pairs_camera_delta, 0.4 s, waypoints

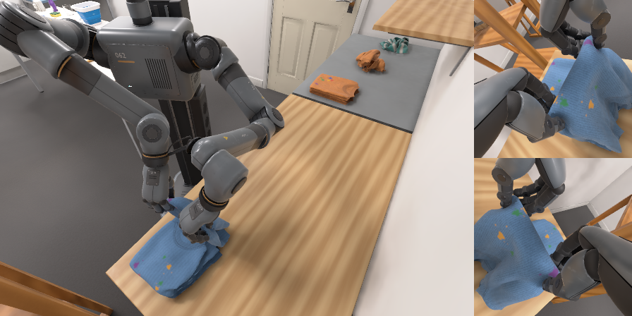R -192 127 664, 4 55 83, -13 83 -54, 7, tips 15 32 124, 24 57 125, 6 55 126, -13 49 121. L -88 182 607, 18 62 76, 91 -39 11, 5, tips 19 -35 123, 25 -60 125, 6 -53 126, -13 -49 121. Camera 733, -3 -68 -73

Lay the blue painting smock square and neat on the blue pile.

R: position x=-74 y=+119 z=-13 rotation rx=+8.9 ry=-0.9 rz=-2.5 grip=-7 thumb thumb_x=+4 thumb_y=+18 thumb_z=-6 index index_x=-1 index_y=-10 index_z=-4 middle middle_x=+0 middle_y=-9 middle_z=-4 ring ring_x=+0 ring_y=-1 ring_z=+0 | L: position x=-75 y=+118 z=-14 rotation rx=+2.7 ry=+7.8 rz=-3.8 grip=-5 thumb thumb_x=+0 thumb_y=-17 thumb_z=-5 index index_x=-1 index_y=+11 index_z=-4 middle middle_x=+0 middle_y=+7 middle_z=-3 ring ring_x=+0 ring_y=+0 ring_z=+0
